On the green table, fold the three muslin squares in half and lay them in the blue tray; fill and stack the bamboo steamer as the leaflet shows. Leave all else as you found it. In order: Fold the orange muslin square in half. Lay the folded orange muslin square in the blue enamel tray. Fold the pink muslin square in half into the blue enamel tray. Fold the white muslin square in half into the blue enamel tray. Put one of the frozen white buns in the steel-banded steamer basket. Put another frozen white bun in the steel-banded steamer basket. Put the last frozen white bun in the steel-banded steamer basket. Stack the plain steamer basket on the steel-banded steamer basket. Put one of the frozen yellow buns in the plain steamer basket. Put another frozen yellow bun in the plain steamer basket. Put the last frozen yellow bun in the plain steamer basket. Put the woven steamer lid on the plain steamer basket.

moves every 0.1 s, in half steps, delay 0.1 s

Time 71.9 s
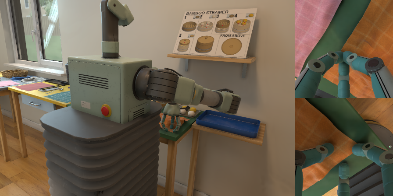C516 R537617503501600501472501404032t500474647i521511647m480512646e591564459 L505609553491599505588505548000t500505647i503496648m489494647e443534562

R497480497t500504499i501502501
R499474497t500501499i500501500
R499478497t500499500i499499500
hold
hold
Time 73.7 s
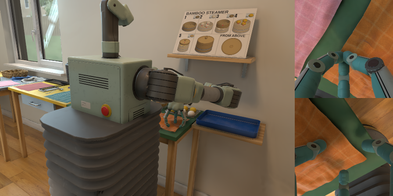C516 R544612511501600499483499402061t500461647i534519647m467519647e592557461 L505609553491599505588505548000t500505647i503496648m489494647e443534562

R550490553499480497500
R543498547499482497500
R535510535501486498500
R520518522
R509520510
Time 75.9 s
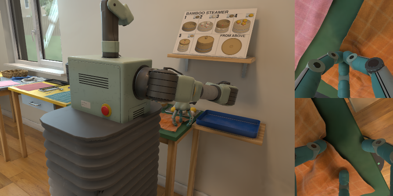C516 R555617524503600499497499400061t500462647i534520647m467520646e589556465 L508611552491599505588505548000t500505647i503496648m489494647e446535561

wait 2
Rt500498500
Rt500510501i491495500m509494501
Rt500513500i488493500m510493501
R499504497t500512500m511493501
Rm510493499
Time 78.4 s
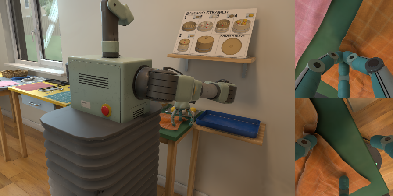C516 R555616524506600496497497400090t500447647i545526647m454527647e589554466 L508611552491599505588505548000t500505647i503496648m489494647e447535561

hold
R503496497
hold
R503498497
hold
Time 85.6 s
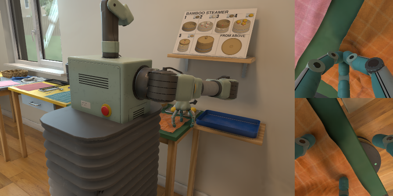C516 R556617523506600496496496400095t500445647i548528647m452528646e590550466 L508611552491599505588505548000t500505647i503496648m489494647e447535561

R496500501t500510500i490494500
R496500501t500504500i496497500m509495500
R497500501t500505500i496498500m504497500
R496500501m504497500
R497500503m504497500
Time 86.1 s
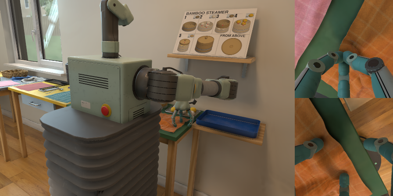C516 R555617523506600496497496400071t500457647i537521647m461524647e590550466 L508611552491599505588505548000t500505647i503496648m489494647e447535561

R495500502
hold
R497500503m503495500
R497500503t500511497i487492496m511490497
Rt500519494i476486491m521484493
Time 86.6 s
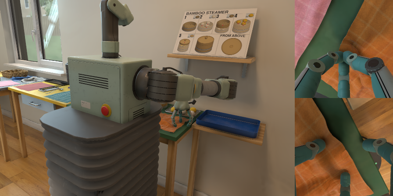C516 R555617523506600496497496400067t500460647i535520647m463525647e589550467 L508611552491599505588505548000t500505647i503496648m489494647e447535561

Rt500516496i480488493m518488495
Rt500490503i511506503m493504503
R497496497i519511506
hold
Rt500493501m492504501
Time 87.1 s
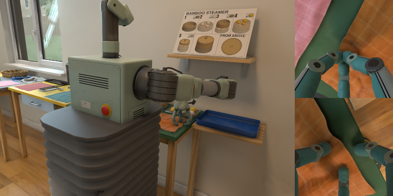C516 R555617524506600496496497400049t500466646i527516645m472516646e589550467 L508611552491599505588505548000t500505647i503496648m489494647e447535561

Rt500497500m494504500
Rt500499500m494504501
Rm494504501
hold
R499496497t500493500i506503500m489507501
R499492497t500485500i513508500m480512500
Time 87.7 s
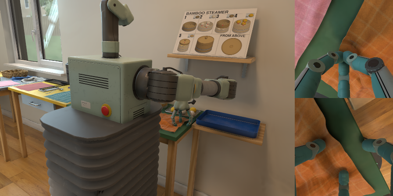C516 R555617524506600496496497400063t500460647i534520647m466519646e589550467 L508611552491599505588505548000t500505647i503496648m489494647e447535561

R498488499t500476500i519511500m470517498
R498482499t500479500i518511500m469518495
R498476499t500488500m486508498
R499472497m502499501
R501472496503500499500m508495503
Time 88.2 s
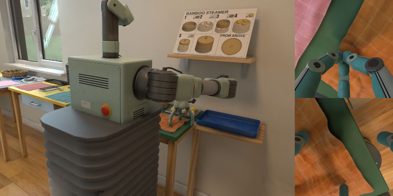C516 R554615524506600496496496400122t500434647i556532647m433539644e589549467 L508611552491599505588505548000t500505647i503496648m489494647e447535561

R501474496505500498500m507496502
R502478494508500496500
R502484494508500494500
R502488494508500494500
R500492494508500494500
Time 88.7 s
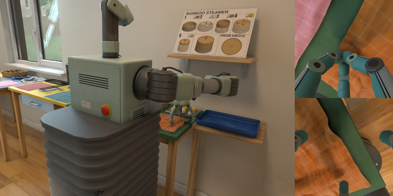C516 R555611523508600499496500400118t500433647i557533647m441534647e590546466 L508611552491599505588505548000t500505647i503496648m489494647e447535561

R500492494508500494500
R501494492508500494500
R503496492508500494500
R503498492508500494500
R500500494508500494500
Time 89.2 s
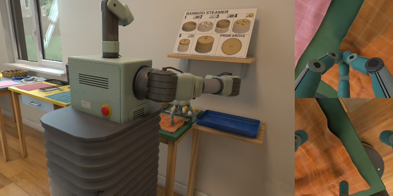C516 R555610523511599505497505400118t500433647i557533647m441534647e592545464 L508611552491599505588505548000t500505647i503496648m489494647e447535561

R499502496508500494500
R499506496508500494500
R499510496508500494500
R498512495508500494500
R497510497508500496500
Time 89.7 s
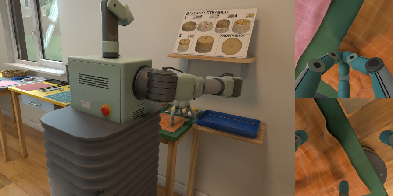C516 R556611522515598510497511401118t500433647i557533647m441534647e592546463 L508611552491599505588505548000t500505647i503496648m489494647e447535561

R497508497
R499508497
R500510500497500501500
R500510500492500504500
R499508502489500507500
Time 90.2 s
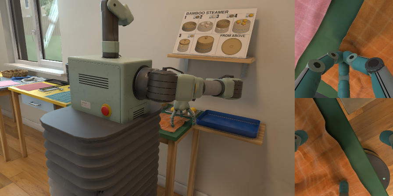C516 R556613522516598513497514401118t500433647i557533647m441534647e593548462 L508611552491599505588505548000t500505647i503496648m489494647e447535561

R499508502486500510500
R501506503486500510500
R501506503483500511500
R499506502484500509500
R499506502486500510500
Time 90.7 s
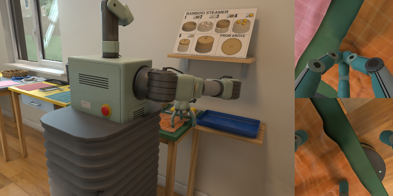C516 R556615522511599505496505400117t500433647i557533647m442534647e592549464 L509611552491599505588505548000t500505647i503496648m489494647e447535561

R500504500487500506500
R502504501490500505500
R500502500492500504500
hold
Ri498498500m503498500
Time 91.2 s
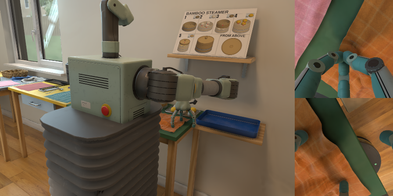C516 R556617522506600496496496400118t500433647i557533647m442534647e590549466 L508611552491599505588505548000t500505647i503496648m489494647e447535561

Rt500504500i493496501m508495501
Rt500508501i489493501m511493501
Rt500506501i492496501m507496501
Rt500504500i497498500m504498500
Rt500503499
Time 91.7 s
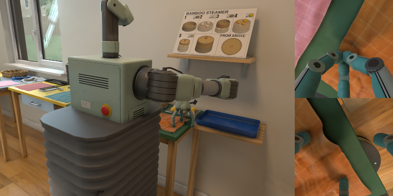C516 R556617523505600496496496400102t500437648i549528648m450529648e590549466 L508611552491599505588505548000t500505647i503496648m489494647e447535561

hold
Rt500512500i488493499m513492499
R498498499t500525498i472484494m529483495
Rt500536493i459476485m543476486
R496498501t500535490i464480483m537479483
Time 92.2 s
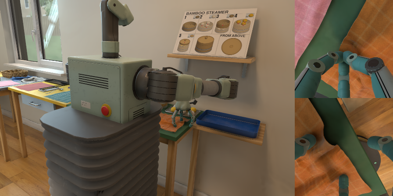C516 R556617523505600495496495400074t500450647i536521646m462522646e590549466 L508611552491599505588505548000t500505647i503496648m489494647e447535561

R496498501t500528490i475486487m526485486
R495498502t500485506i524514511m477513511
R496498501i526516513
Ri525515510m475516510
Rt500491501
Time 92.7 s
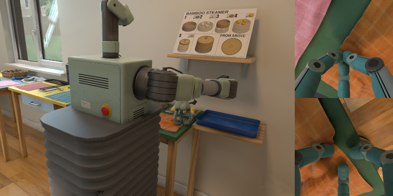C516 R556617523506600495496495400040t500469645i523513644m477513645e589549467 L508611552491599505588505548000t500505647i503496648m489494647e447535561

Rt500494500i505503501
Rt500494499
Rt500496498
hold
Rt500500501
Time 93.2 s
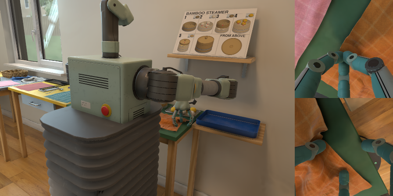C516 R555617523505600495496495400062t500460645i534519647m467520647e589549467 L508611552491599505588505548000t500505647i503496648m489494647e447535561

Rt500501502
R499496497t500492502i508505500m491504500 L499496497
R499494497t500485501i512507500m484508499 L499492497
R499490497t500483500m486507499 L499488497
R499484497t500486500m494504500 L501482498499500497500
R497478497m500501500 L501478498
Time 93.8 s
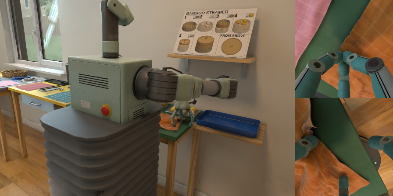C516 R555616523505600495496496400090t500446646i544525647m453527646e590549467 L509610552491599505588505548000t500505647i503496648m489494647e447535561

R498472495t500501500 L501470498497500497500
R498468495t500505500 L501466498497500497500
R501466496503500499500t500505500 L501464498497500497500
R504466501504500499500 L501464496498500495500
R509468505509500499500 L501462496
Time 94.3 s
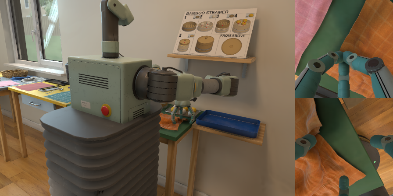C516 R555611523506600496496496400090t500446647i545526647m454527646e590546466 L509605552493600504588504547000t500505647i503496648m489494647e445532562

R513470506509500499500 L501462496498500495500
R514472507511500499500 L503462499
R516472510511500499500 L503464499498500495500
R514472509511500498500 L503462499
R514472509511498498500 L503462497498500495500
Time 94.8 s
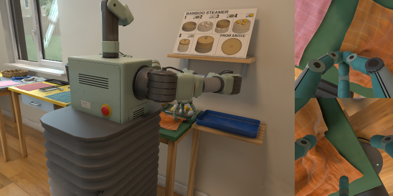C516 R558606524506600502496502400090t500446647i545526647m454527646e592543464 L510599552496600502588502547000t500505647i503496648m489494647e444529562

R514472509511498498500 L501462496
R516472510511500499500 L501464496497500497500
R514476509509500499500 L501468498497500497500
R511478506509500499500 L501472498497500497500
R507482504 L501478498
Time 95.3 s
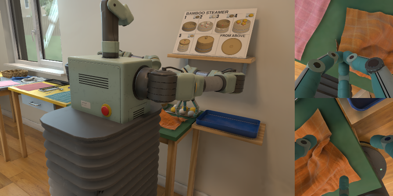C516 R561602527507599509497509400090t500446647i545526647m454527646e594541462 L510592551499600501588501547000t500505647i503496648m489494647e442525562

R505486504 L501484498499500497500
R504490501503500499500
hold
hold
hold
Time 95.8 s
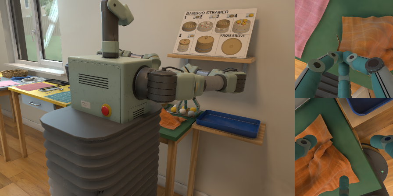C516 R562600528508599511497512401090t500446647i545526647m454527646e594540461 L511590551500600500588500547000t500505647i503496648m489494647e441524562

hold
hold
hold
R494502498t500504500i498499500m503498500 L496500499
R492504499503500499500t500506500i492496500m508495500 L497502497
R488510498503500497500t500503500i498499500m502498500 L495508496
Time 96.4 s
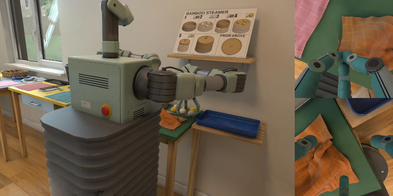C516 R562600527508599512497512401087t500449647i545526647m455526646e594540461 L511590551500600500588500547000t500505647i503496648m489494647e441524562

R485512499504500493500 L493514496
R481518500505500491500t500499500 L491520495
R478522501506502489500 L491524495
R475526500506502489500 L491526495
R475526500508502488500 L492526493
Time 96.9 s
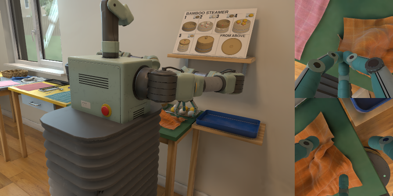C516 R559603528512598514497515401083t500450647i543525647m457525646e593542462 L510594551500600500588500547000t500505647i503496648m489494647e441526562

R473526499508500490500 L492526493
R475526498508500490500 L490526492
R479528499505500491500 L489526494
R484530499504500493500 L491526495
R490530499 L491526495
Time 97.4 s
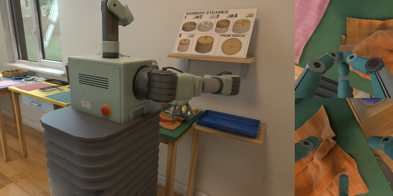C516 R555609528519596519498519402083t500450647i543525647m457525646e591545465 L508599550500600500588500547000t500505647i503496648m489494647e440530562

R494528498 L494522494
R498520499 L494516494
R498514499 L495510496
R499508497 L497506497
hold
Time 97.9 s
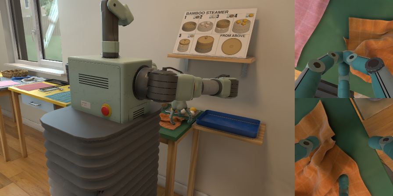C516 R554614528520596520498520402083t500450647i543525647m457525646e590548466 L507603549500600500588500547000t500505647i503496648m489494647e439532563

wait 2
R499498496
R498498493m500501501
R497498490501502498500
R494498485
R494498481m499503500
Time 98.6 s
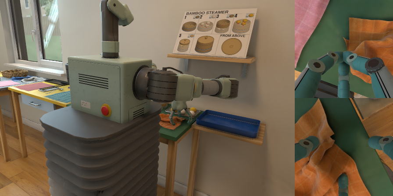C516 R554614528520596520498520402082t500450647i543525647m457523647e590549465 L507604549500600500588500547000t500505647i503496648m489494647e439533563

R493498477
R494500475m498504500
R492500474
R492500474m497503500
R490500473m497504500 L498498499
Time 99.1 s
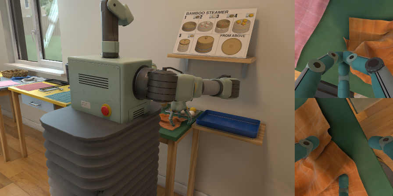C516 R553614524521596520497521402082t500450647i543525647m458524647e591548464 L507604549500600500588500547000t500505647i503496648m489494647e439533563

R490500473
R492498474
R493498477
R494498479m496504500
R495500484
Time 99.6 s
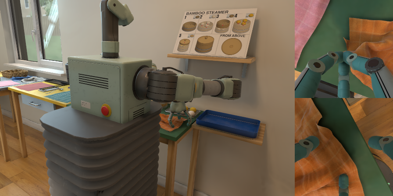C516 R552614519521596520497521402083t500450647i543525647m457524646e592548462 L507604549500600500588500547000t500505647i503496648m489494647e439533563

R494500487m497504501
R495500490
hold
hold
Rm496505500
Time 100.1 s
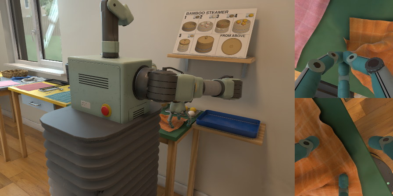C516 R551614517521596520497521402082t500450647i543525647m457524647e593548462 L507604549500600500588500547000t500505647i503496648m489494647e439533563

Rm496506500
R499500497
hold
R500502500494498504500m496506500
R501504503491498508500
R503506503485498514500
R502510505480498516500m496506500
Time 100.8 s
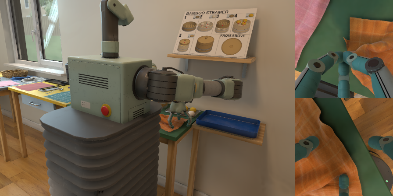C516 R551614517518597517497518402083t500450647i543525647m457525647e593549462 L507604549500600500588500547000t500505647i503496648m489494647e439533563

R503512503476498519500
R501512503476498519500
R501512503479500518500
R500510500484500516500m496505500
R500508500487500513500
